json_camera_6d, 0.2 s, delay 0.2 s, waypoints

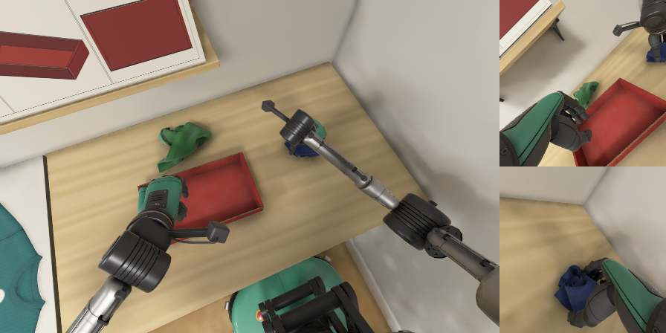R 160 -75 732, -3 45 89, 69 -64 34, 73, tips 15 3 124, 21 91 126, 4 91 125, -13 93 122, -27 89 109. L -146 77 506, -1 31 95, 17 94 -30, 18, tips 15 -30 124, 21 -63 125, 4 -63 125, -13 -64 122, -28 -66 109. Base. Camera 676, 0 -38 -93
{"right": {"position": [0.160, -0.075, 0.732], "rotation": [-0.721, -0.630, 0.289, 0.692, -0.635, 0.343], "gripper": 0.073, "thumb": [0.015, 0.003, 0.124], "index": [0.021, 0.091, 0.126], "middle": [0.004, 0.091, 0.125], "ring": [-0.013, 0.093, 0.122], "little": [-0.027, 0.089, 0.109]}, "left": {"position": [-0.146, 0.077, 0.506], "rotation": [0.985, -0.161, 0.066, 0.173, 0.937, -0.302], "gripper": 0.018, "thumb": [0.015, -0.030, 0.124], "index": [0.021, -0.063, 0.125], "middle": [0.004, -0.063, 0.125], "ring": [-0.013, -0.064, 0.122], "little": [-0.028, -0.066, 0.109]}, "base": [0.000, 0.000, 0.000]}

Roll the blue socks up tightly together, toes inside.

{"right": {"position": [0.162, -0.076, 0.735], "rotation": [-0.721, -0.632, 0.284, 0.693, -0.652, 0.308], "gripper": 0.042, "thumb": [0.015, 0.016, 0.124], "index": [0.021, 0.077, 0.126], "middle": [0.004, 0.077, 0.125], "ring": [-0.013, 0.077, 0.122], "little": [-0.028, 0.079, 0.109]}, "left": {"position": [-0.146, 0.078, 0.506], "rotation": [0.985, -0.159, 0.069, 0.172, 0.940, -0.293], "gripper": 0.018, "thumb": [0.016, -0.030, 0.124], "index": [0.021, -0.063, 0.125], "middle": [0.005, -0.064, 0.125], "ring": [-0.013, -0.063, 0.121], "little": [-0.028, -0.066, 0.110]}, "base": [0.000, -0.001, 0.000]}
